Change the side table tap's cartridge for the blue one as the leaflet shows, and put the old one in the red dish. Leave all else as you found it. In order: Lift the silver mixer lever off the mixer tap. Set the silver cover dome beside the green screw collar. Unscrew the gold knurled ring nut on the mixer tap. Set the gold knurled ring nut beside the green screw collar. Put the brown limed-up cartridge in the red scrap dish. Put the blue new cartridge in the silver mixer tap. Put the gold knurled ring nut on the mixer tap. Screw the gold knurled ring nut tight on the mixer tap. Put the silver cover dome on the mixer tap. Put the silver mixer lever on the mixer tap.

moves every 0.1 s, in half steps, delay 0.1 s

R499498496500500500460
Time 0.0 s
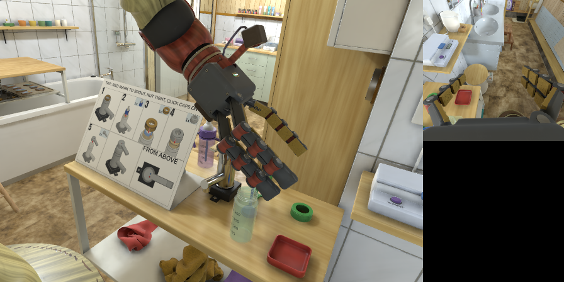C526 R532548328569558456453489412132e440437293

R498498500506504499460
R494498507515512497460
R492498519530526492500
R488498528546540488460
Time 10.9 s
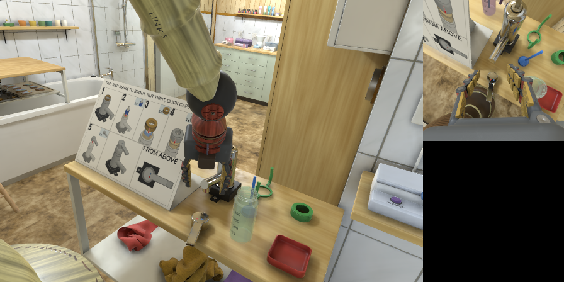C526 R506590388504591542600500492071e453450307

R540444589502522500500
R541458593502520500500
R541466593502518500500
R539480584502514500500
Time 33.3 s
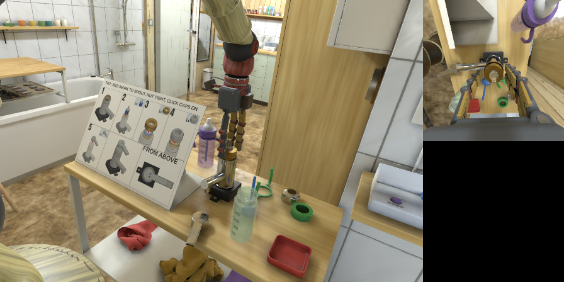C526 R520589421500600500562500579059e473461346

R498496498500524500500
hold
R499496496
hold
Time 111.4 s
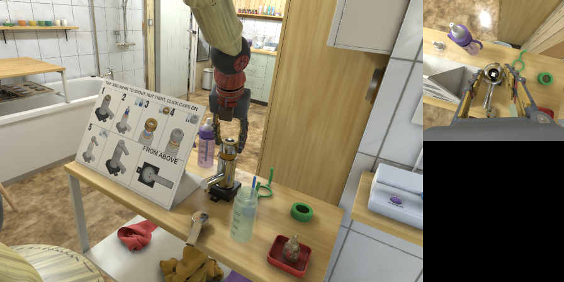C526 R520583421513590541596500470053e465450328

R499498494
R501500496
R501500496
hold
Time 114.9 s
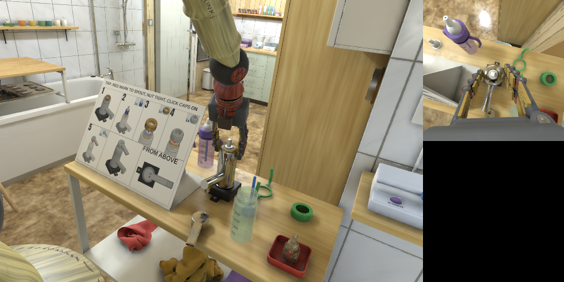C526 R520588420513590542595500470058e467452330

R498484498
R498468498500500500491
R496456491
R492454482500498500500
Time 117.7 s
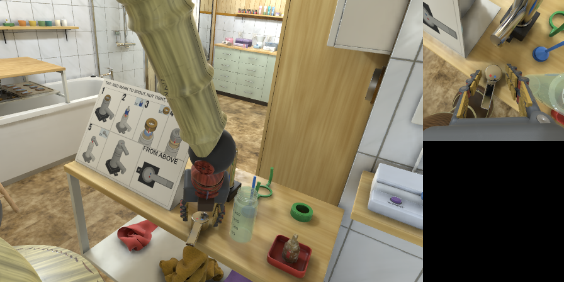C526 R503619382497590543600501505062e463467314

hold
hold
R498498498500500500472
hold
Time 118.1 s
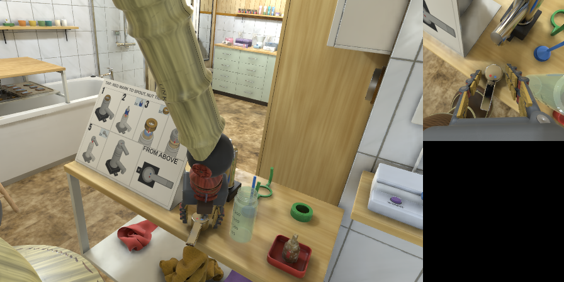C526 R502620382498590543600500505062e463468314

hold
hold
hold
hold
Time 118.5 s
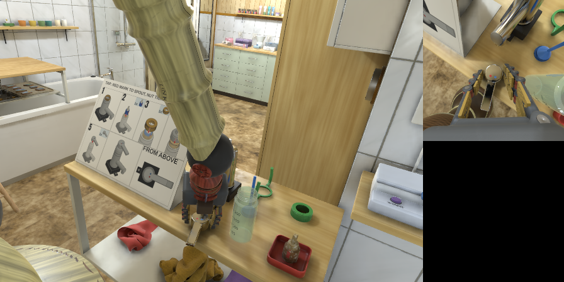C526 R502620382498590543600500505048e463468314

hold
hold
hold
hold
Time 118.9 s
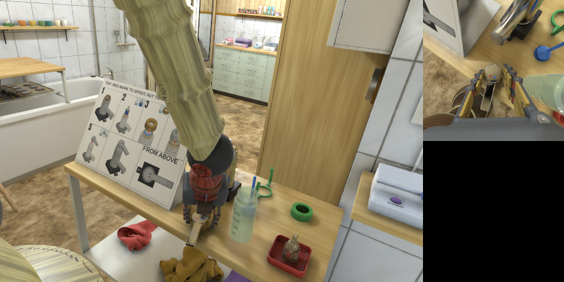C526 R502620382498590543600500505045e463468314

hold
hold
R501482496e495496495
R501464496500502500500
R501432496500504500500
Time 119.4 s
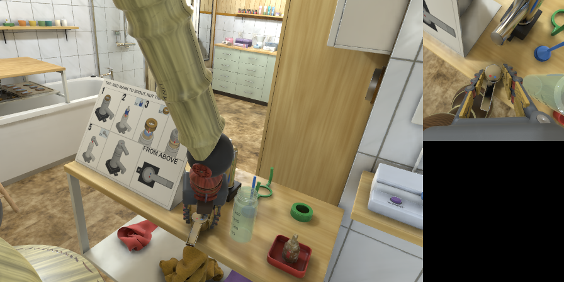C526 R503618382498590543600500504045e461466313

R498408498500508500500
R500390500500512500500
R501386504500514502500
R509386516500514502500
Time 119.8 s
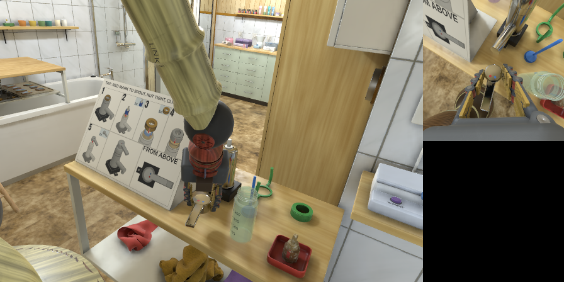C526 R503600382502590543600499497044e454452306

R514392528498516502500
R523400546498516502500
R529412562500516502500
R538432580502516500500
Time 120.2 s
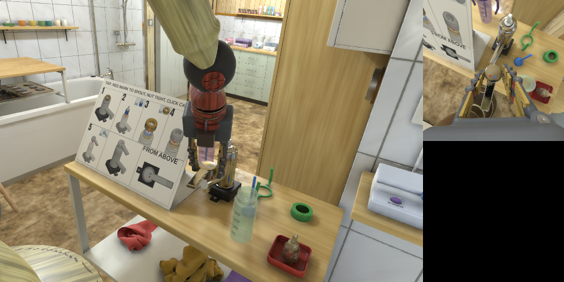C526 R505581387506591542599500487044e451443304

R542450589502518500500
R544466596502516500500
R542476595502514498500
R537492584502510498500
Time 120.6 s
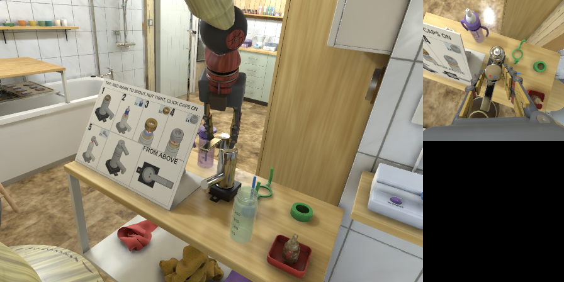C526 R515570408510591540597500475045e458442316

R528502566502508498500
R517512534
R504514509
R497510495
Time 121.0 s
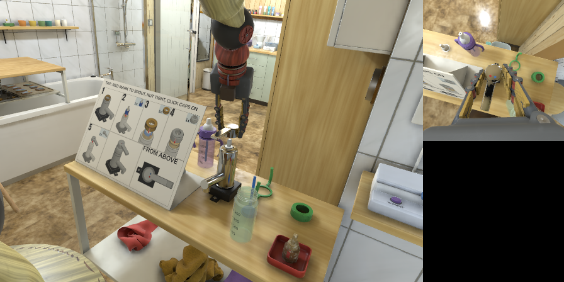C526 R521572420512591540596500471044e462445324

hold
hold
hold
R500500498500502500500
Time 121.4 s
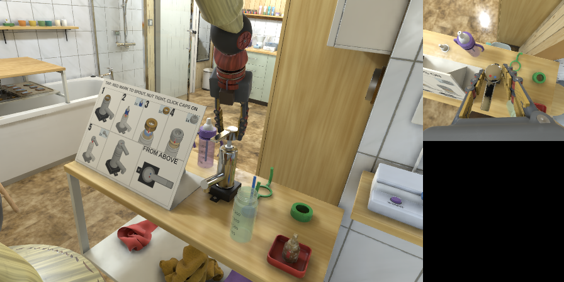C526 R520573420513590541596500470044e462445324

R499504496
R499508496
R499508496
R501506496
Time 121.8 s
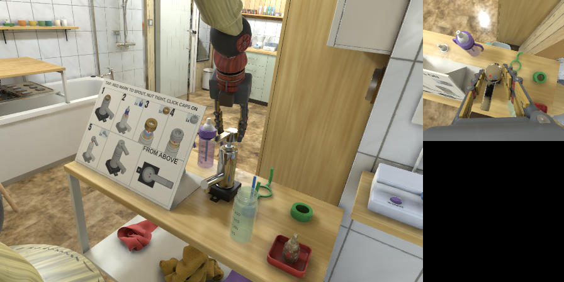C526 R520575420513591540595500470044e463446325

R501502496
hold
hold
R498504498
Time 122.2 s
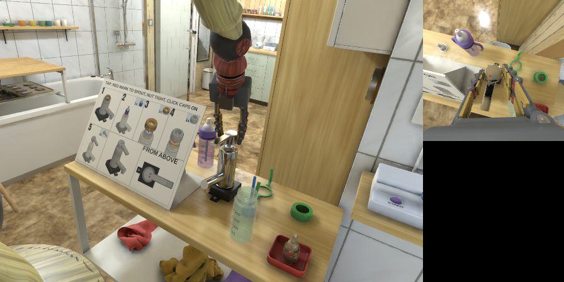C526 R520576420513590541595500470044e463446326

R498514498
R500518498
R501516496
R501512496
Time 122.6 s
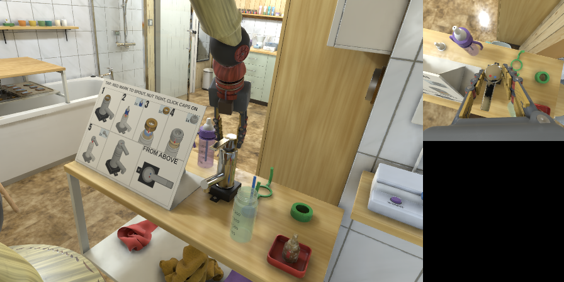C526 R520580420513590540595500470045e464447327

R500516498
R500522498
R500526498
hold
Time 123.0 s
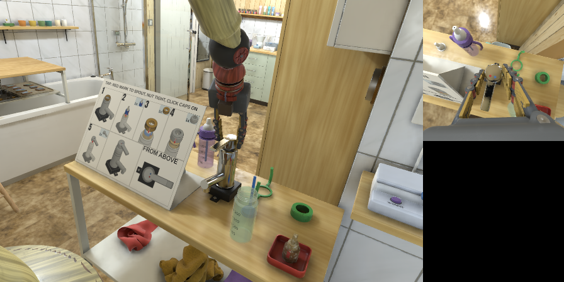C526 R520580420514590542595500470045e465448328

R500526498
hold
hold
hold
R499528496
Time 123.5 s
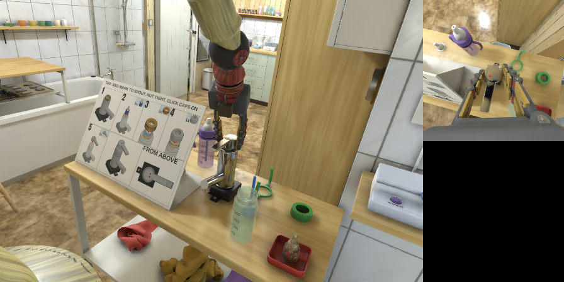C526 R520581420513590541595500470045e465448328

R499534496
hold
R500528498
hold
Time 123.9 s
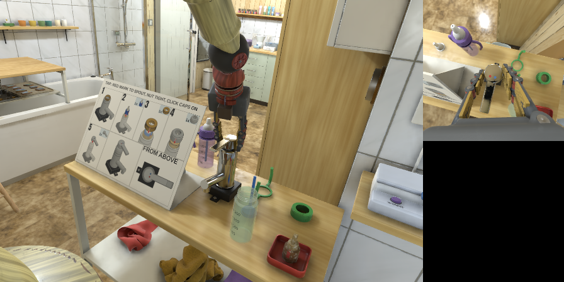C526 R520582420513590542595500470045e465449329

hold
R499514496
R499504496
R499498496
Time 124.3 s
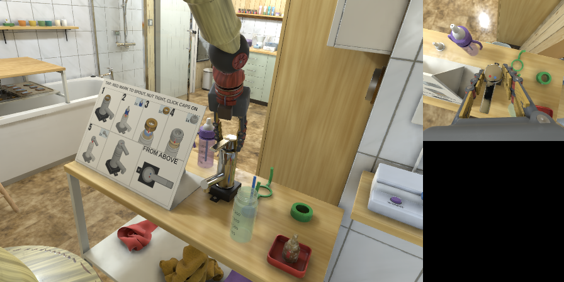C526 R520582420513590541595500469045e465449328

R499492496
R499490496
R499492496500500500517
R499494496
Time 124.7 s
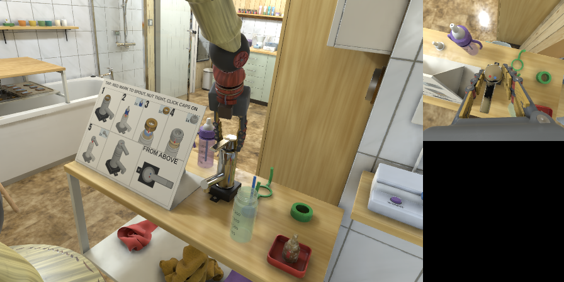C526 R520582420513591540595500469045e465448328

R499496496
hold
R499494496502500500529
R499484496
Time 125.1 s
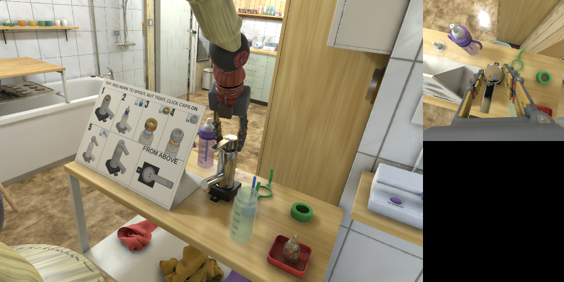C526 R520582420513590541595500469051e465448328

R499466496500500500531
R495434493
R493408486
R485398474
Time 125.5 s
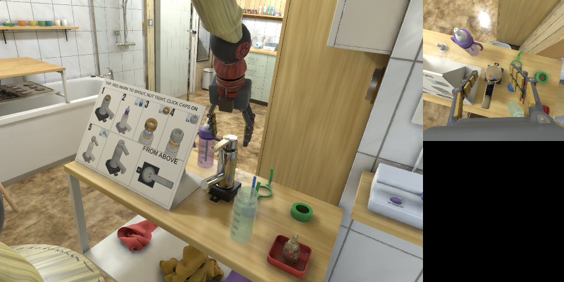C526 R520576420513590541595500469085e462446325

R481404465
R482428469
R488452479
R494480490
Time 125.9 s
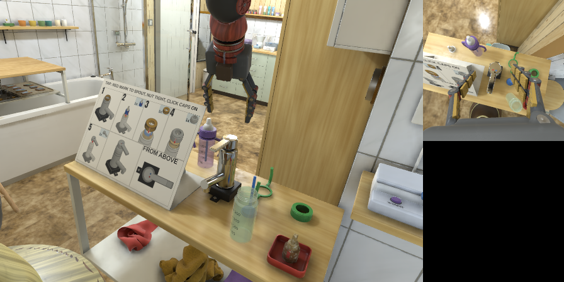C526 R516556414513590541595500469090e453439312

hold
hold
R499496496
hold
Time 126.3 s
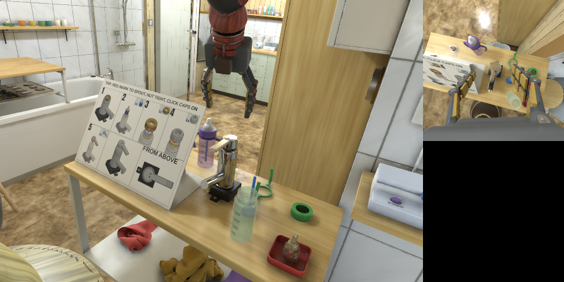C526 R516555414513590541595500469090e453439311

hold
R499496496
R499496496
hold
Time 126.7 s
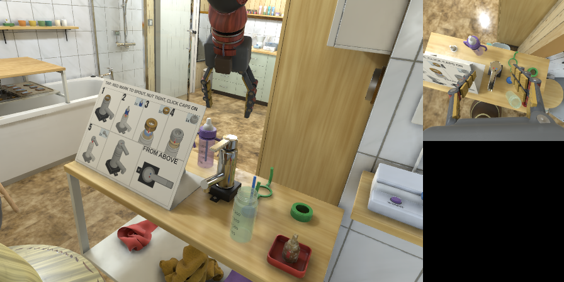C526 R516555413513590541595500470090e453439311

hold
hold
hold
hold
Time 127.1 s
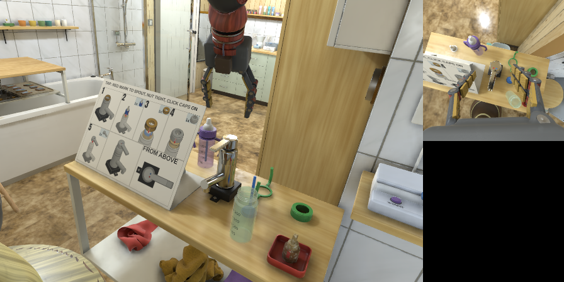C526 R516554413513590541595500470090e453439311

hold
hold
hold
hold
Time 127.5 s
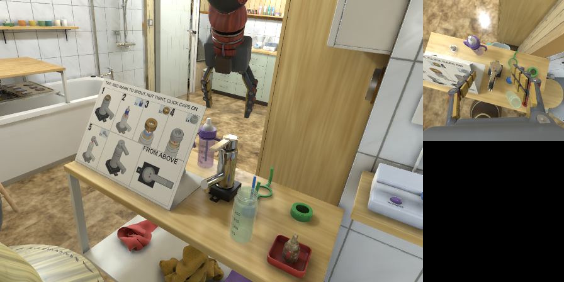C526 R516554413513590541595500470090e453439311

done
